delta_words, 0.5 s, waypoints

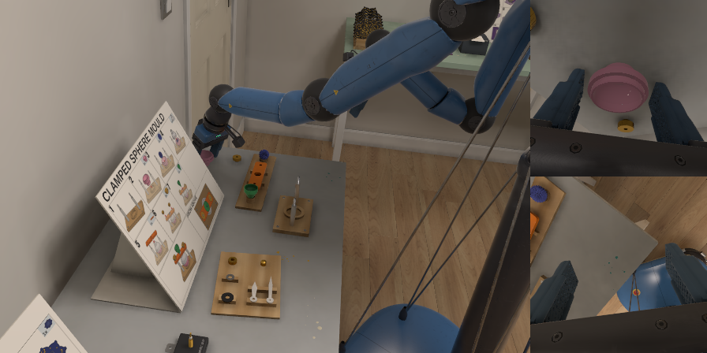R 261 650 1373, -30 95 9, 78 19 60, 94. L -131 796 1336, -25 94 23, -68 -1 -73, 70. Base. Camera 1623, 3 54 84, 100 -6 0

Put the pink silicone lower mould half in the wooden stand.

R right 0 L right 0 close 6 B500500500
